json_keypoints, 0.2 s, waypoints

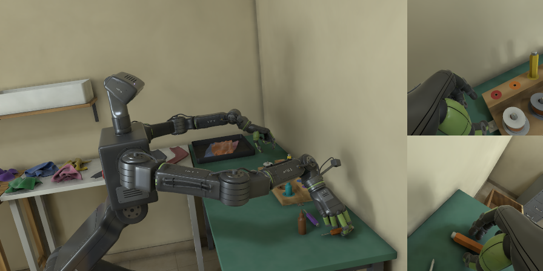R 639 -411 19, 21 -6 -97, -3 -100 5, 30, tips 15 24 125, 23 70 126, 6 70 125, -10 40 66, -22 39 59. L 654 174 105, 10 -37 -92, -97 19 -18, 25, tips 15 -19 124, 15 -75 125, 6 -43 74, -10 -40 66, -21 -39 60. Base. Camera 55 -1254 663, 20 94 -29, 96 -24 -12
{"right": {"points": [612.9, -404.2, 136.4, 639.4, -386.2, 18.0, 638.0, -436.3, 20.7], "thumb": [14.9, 24.5, 124.5], "index": [23.4, 69.7, 125.7], "middle": [6.1, 69.6, 125.4], "ring": [-9.9, 40.1, 66.1], "little": [-21.6, 39.3, 59.3]}, "left": {"points": [642.8, 218.9, 215.4, 632.7, 178.5, 100.7, 676.1, 170.0, 108.7], "thumb": [15.0, -18.9, 124.3], "index": [15.3, -74.6, 124.9], "middle": [6.5, -43.3, 74.3], "ring": [-9.7, -40.0, 65.9], "little": [-21.4, -38.8, 59.7]}, "base": [0.0, 0.0, 0.000]}

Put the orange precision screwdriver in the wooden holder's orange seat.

{"right": {"points": [613.0, -404.1, 134.1, 639.5, -386.1, 15.7, 637.9, -436.2, 18.4], "thumb": [14.9, 24.6, 124.5], "index": [23.4, 69.6, 125.7], "middle": [6.1, 70.2, 125.5], "ring": [-10.0, 40.0, 66.1], "little": [-21.6, 39.3, 59.4]}, "left": {"points": [642.7, 218.9, 215.5, 632.6, 178.3, 100.8, 676.0, 169.9, 108.7], "thumb": [15.1, -18.7, 123.7], "index": [15.5, -75.2, 125.0], "middle": [6.5, -43.3, 74.4], "ring": [-9.8, -39.9, 65.9], "little": [-21.3, -39.2, 59.9]}, "base": [0.1, 0.2, 0.000]}
